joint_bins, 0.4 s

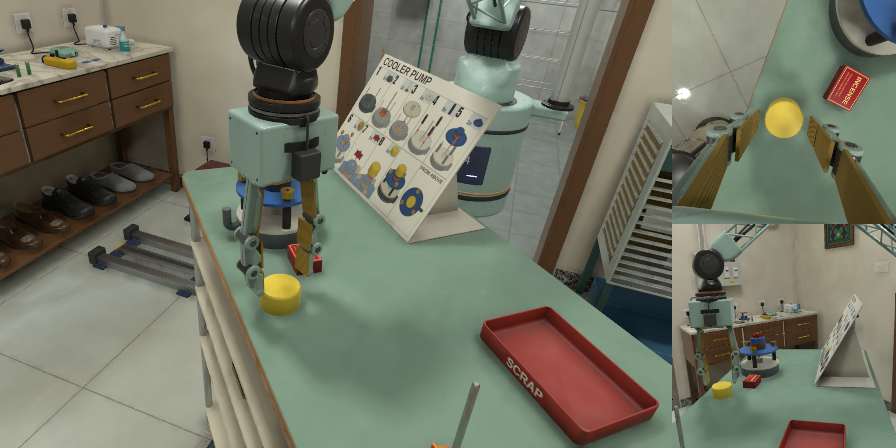R joints 12 54 74 0 51 108, 963 -189 66, 1 1 -100, -86 50 0, 75. Torso joints 158. Camera 1507 66 499, -82 -26 -50, -35 93 8

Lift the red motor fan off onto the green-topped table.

133 108 139 128 137 123 81 128
